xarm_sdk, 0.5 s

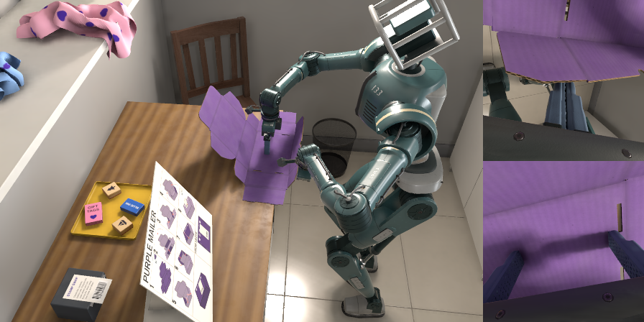R 463 -71 835, 1 0 -100, -5 -100 0, 105. L 323 108 865, 3 -54 -84, -10 -84 54, 0. Base. Camera 374 1310 2009, 11 -73 -68, -99 -12 -2
right.set_servo_cartesian([463.3, -70.7, 834.7, -180.0, -0.7, -2.9])
right.set_gripper_position(810)
left.set_servo_cartesian([323.1, 108.4, 864.6, 147.5, -4.5, -4.1])
left.set_gripper_position(0)
base.move(0.0, 0.0, 0.0)

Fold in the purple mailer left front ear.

right.set_servo_cartesian([459.5, -70.9, 816.9, -179.7, 0.3, -2.3])
left.set_servo_cartesian([384.5, 138.3, 868.3, 136.0, -0.4, -2.8])
left.set_gripper_position(39)
base.move(-0.2, 0.0, 0.0)
